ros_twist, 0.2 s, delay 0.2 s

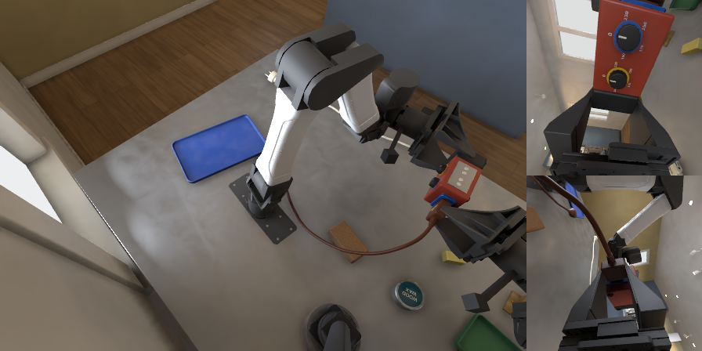R 254 26 169, 5 100 4, 2 -4 100, 35. L 377 75 173, 26 -97 0, 0 0 -100, 61. Camera -119 55 631, 32 42 -85, 80 -60 0

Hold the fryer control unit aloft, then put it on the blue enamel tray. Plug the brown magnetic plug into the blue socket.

right_twist: {linear: {x: 0.000, y: 0.000, z: 0.000}, angular: {x: 0.00, y: 0.00, z: 0.00}}
right_gripper: {position: 0.025}
left_twist: {linear: {x: 0.000, y: 0.000, z: 0.000}, angular: {x: 0.00, y: 0.00, z: 0.00}}
left_gripper: {position: 0.051}
